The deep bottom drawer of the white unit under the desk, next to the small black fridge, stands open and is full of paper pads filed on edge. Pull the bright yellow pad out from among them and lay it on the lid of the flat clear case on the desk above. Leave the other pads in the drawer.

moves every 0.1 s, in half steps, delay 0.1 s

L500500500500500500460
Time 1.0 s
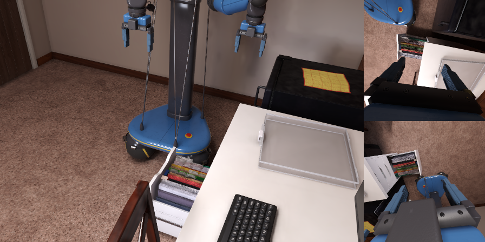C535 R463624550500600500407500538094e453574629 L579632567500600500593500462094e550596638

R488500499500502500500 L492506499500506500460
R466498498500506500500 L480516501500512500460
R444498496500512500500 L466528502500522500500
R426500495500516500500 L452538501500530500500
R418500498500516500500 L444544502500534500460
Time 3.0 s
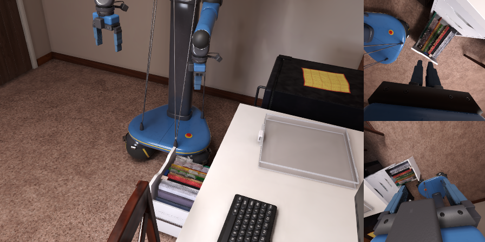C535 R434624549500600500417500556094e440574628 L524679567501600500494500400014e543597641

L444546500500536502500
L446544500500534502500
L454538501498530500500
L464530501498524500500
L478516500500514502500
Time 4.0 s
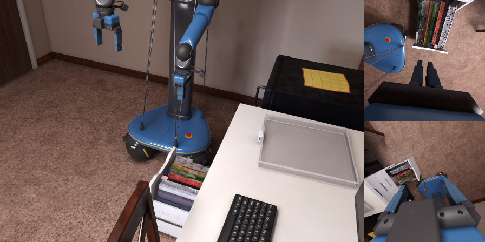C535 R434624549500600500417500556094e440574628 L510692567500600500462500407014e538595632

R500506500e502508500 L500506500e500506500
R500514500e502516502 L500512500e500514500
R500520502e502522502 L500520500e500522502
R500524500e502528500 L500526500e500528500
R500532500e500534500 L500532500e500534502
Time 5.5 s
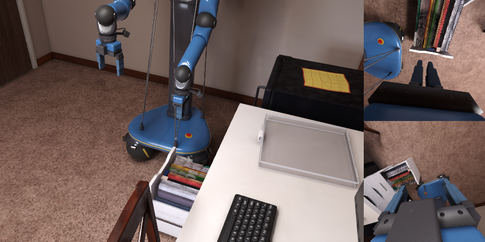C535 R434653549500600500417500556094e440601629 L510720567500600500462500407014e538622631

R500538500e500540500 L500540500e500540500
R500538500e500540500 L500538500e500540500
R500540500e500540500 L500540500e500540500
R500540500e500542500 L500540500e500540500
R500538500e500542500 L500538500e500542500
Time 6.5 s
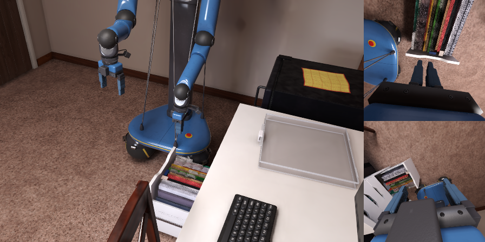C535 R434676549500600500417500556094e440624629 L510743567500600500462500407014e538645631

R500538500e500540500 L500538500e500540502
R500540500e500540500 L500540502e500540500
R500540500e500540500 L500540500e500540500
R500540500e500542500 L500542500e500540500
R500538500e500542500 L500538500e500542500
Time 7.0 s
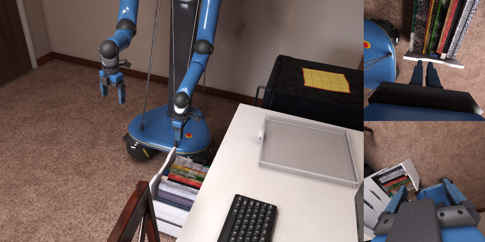C535 R434687549500600500417500556094e440635629 L510755567500600500462500407014e538656631

R500540500e500542500 L500538500e500542502
R500542500e500542500 L500540500e500542500
R500540502e502542502 L500542500e500542500
R500542500e502542502 L500542500e500540500
R500540500e500540500 L500540500e500540500
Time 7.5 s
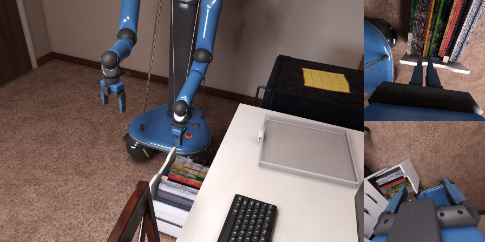C535 R434699549500600500417500556094e440647629 L510766567500600500462500407014e538668631

R500540500e500540500 L500540500e500540500
R500540500e500542500 L500540500e500540500
R500542500e502542502 L500540500e500542500
R500540500e502542500 L500540500e500542500
R500540500e502542502 L500542502e500542500
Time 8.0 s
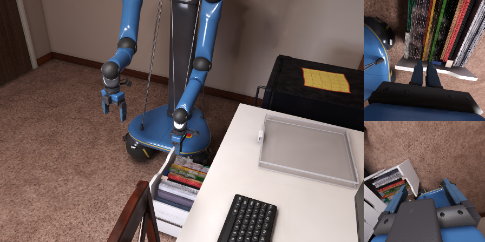C535 R434710549500600500417500556094e440658629 L510777567500600500462500407014e538679631

R500538500e502542502 L500540502e500540502
R500536500e500542500 L500536500e502540502
R500530502e500540500 L500528500e504542506
R500522500e500534500 L500522500e504534506
R500516500e502520500 L500516500e502520502
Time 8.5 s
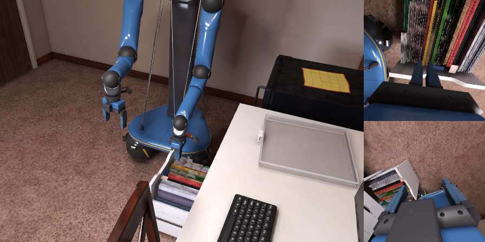C535 R434719549500600500417500556094e440669628 L510787567500600500462500407014e538690632

R500508500e502510500 L500510500e500508500
hold
hold
L502516498
L504532494
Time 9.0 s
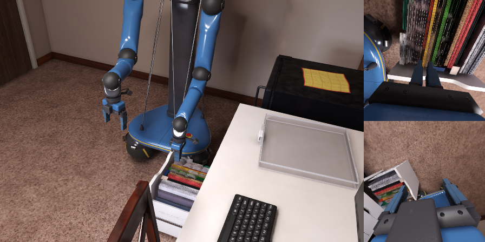C535 R434720549500600500417500556094e440670628 L510789567500600500462500407014e538691631

L504538496
L502538498
L500530500
L500520500
L500516500
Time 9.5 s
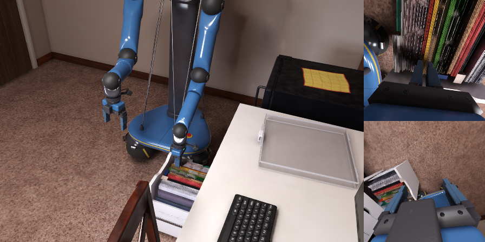C535 R434720549500600500417500556094e440670628 L510798566500600500462500407014e535689624

L500514500
hold
L500502500
hold
hold
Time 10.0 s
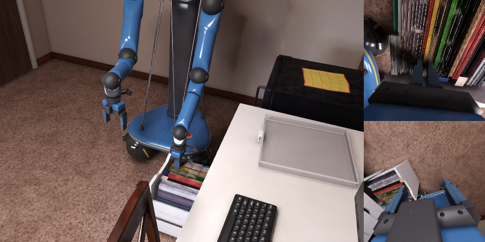C535 R434720549500600500417500556094e440670628 L510800566500600500462500407014e534688622

hold
L496498494
L495498486
L495498482
L499500482
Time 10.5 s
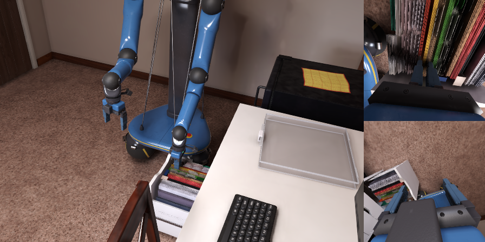C535 R434720549500600500417500556094e440670628 L510800564500600500462500407014e533687618

L513500485
L529498484
L537500487
L537500489
L531500492
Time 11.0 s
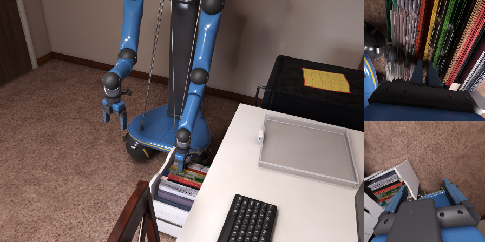C535 R434720549500600500417500556094e440670628 L517800560500600500462500407014e535686616

L520502497
L510504501
L504504502
hold
L500502502
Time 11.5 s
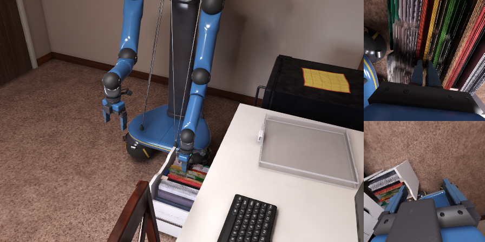C535 R434720549500600500417500556094e440670628 L520800560500600500462500407014e536687616

hold
hold
L500502502500500500486
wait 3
L500502500
hold
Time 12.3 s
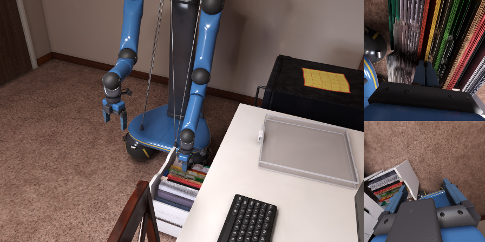C535 R434720549500600500417500556094e440670628 L520800560500600500462500407007e536687616

L500500500
L500494500
L500486502
L502478504
L505468508
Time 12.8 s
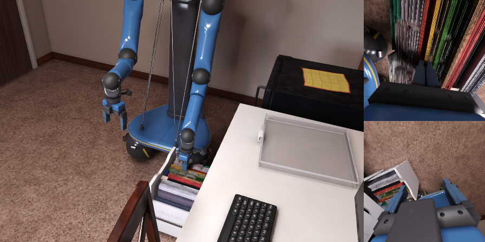C535 R434721549500600500417500556094e440670628 L520799561499600501462500407007e537688620

L505458510
L503438508
L502420504
L502408500
L500402498
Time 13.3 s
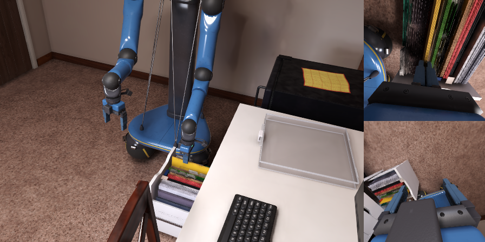C535 R434720549500600500417500556094e440670628 L521783563499600500462500407007e541692634

L500398498
L500398498
L500398498
L498396498
L500416498
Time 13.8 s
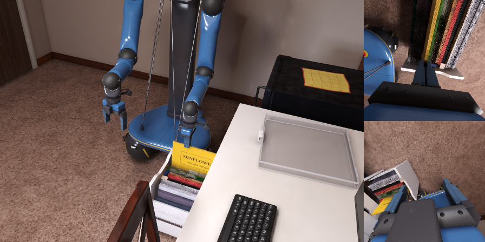C535 R434720549500600500417500556094e440670628 L521755563499600501462500407007e543693640

L500446498
L500474498
L500490498
L500496500
hold
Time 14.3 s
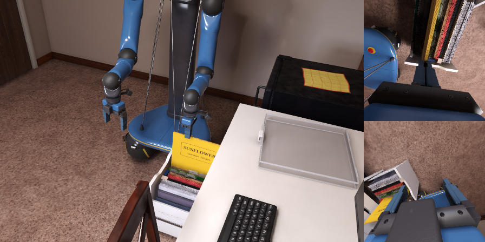C535 R434720549500600500417500556094e440670628 L521745563499600500462500407007e543693639

hold
R500496500 L500492500
R500486500e502488500 L500484500e500486498
R500472500e502472502 L500470500e500470498
R500460502e502462502 L500458500498500496500e500460500
R500450502e502460500 L500448500e500458498
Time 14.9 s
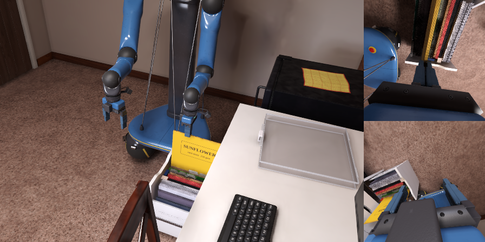C535 R434716549500600500417500556094e440665628 L521741563499600500462500407007e543687639

R500450502e500460500 L500448500e500460498
R500458500e502460500 L502454500e500460500
R500460500e502460500 L502456500e500460500
R500458500e502460500 L500456500e500460500
R500460502e502462500 L500458500e500460500
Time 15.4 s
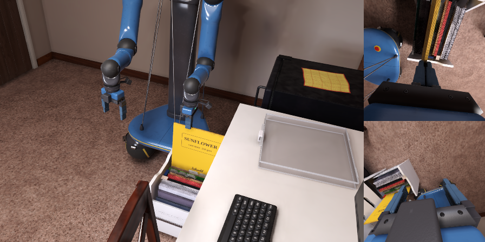C535 R434703549500600500417500556094e440653628 L521728563500600500462500407007e543676639

R500462502e502462502 L500460500e500460500
R500462502e502462502 L500460502e500460500
R500460500e502460500 L500458502e500460500
R500460500e500460500 L500458500e500460500
R500466500e502462502 L500464500e500460500
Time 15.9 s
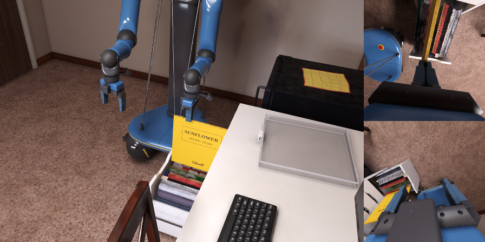C535 R434692549500600500417500556094e440642628 L521717563500600500462500407007e543665639

R500480502e502468502 L502476500e500466500
R500492502
hold
L500496500
hold
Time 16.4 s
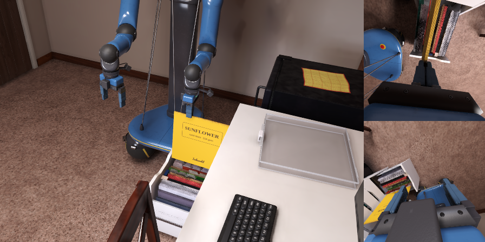C535 R434689549500600500417500556094e440638629 L521714563500600500462500407007e543661639

hold
L484486495
L467476488496500500500
L451464478
L442454472496500500500
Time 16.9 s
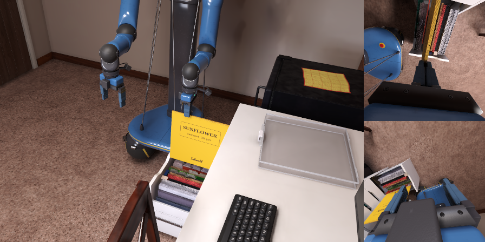C535 R434689549500600500417500556094e440638629 L516711561500600499462499407007e541660635

L435444461494500500500
L431438455494502502500
L434432447494502502500
L440430444494502502500
L446428440494502500500
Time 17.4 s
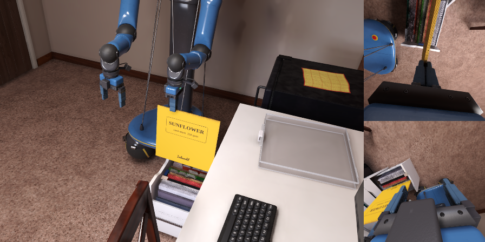C535 R434689549500600500417500556094e440638628 L498695548498600496462495408007e531655619

L450424438492502501500
L454424437492502501500
L459424435494502502500
L463422433494502502500
L467420431492502501500
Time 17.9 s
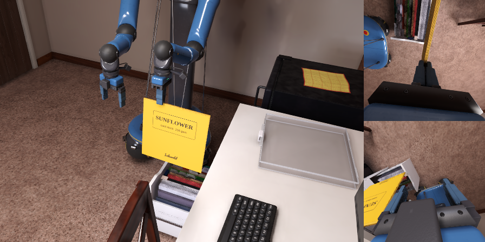C535 R434689549500600500417500556094e440638629 L485675531496600491460491409007e520644600

L473420432
L477418434494500500500
L481414434494500500500
L484412437494502502500
L492410439494502502500
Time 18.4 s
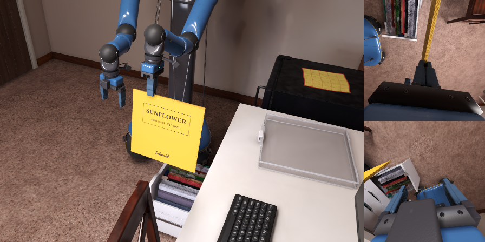C535 R434689549500600500417500556094e440638629 L478653512494599488460487409007e513625583

L498408442494500500500
L508406444
L516406447
L530412448496500500500
L544418451
